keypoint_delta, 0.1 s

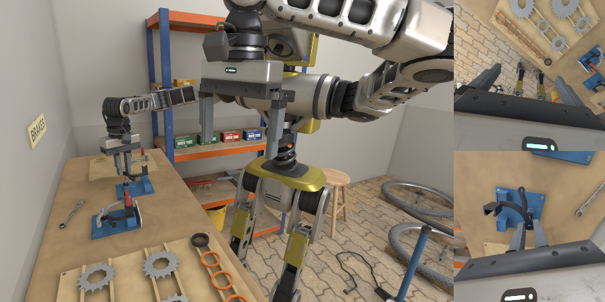R -326 348 736, 0 100 0, -66 0 -75, 17. L 20 116 367, 0 100 0, -81 0 59, 110. Base. Camera 1283, 1 34 94, 100 -4 0

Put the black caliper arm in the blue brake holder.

R501506499489500487513500513 L500500500 B500500500
